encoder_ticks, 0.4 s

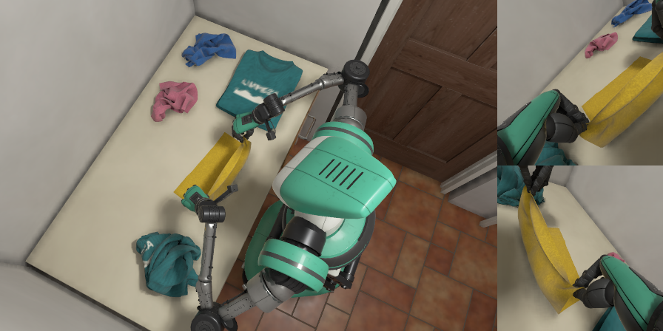R joints 37 80 -27 142 71 -64 30, 389 -176 941, -2 5 -100, 87 50 0, 0, tips 15 43 124, 21 50 126, 8 50 126, -12 47 122, -28 48 109. L joints 53 53 -39 139 54 -89 47, 414 108 962, -2 -7 -100, -94 35 0, 0, tips 15 -45 124, 23 -50 126, 4 -48 125, -12 -47 121, -28 -49 109. Torso joints 218. Base. Camera 142 349 2187, 14 -33 -93, -90 -43 2
2472,2960,1743,3668,2856,1324,2394,0,15,43,124,21,50,126,8,50,126,-12,47,122,-28,48,109,2650,2646,1607,3627,2665,1035,2580,0,15,-45,124,23,-50,126,4,-48,125,-12,-47,121,-28,-49,109,218,0,0,2048

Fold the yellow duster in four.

2443,2989,1736,3655,2922,1389,2211,0,20,80,104,19,27,114,5,39,119,-12,48,122,-28,48,109,2658,2619,1577,3616,2624,1015,2602,0,20,-79,104,19,-28,115,5,-36,119,-12,-47,121,-28,-50,109,218,0,0,2048
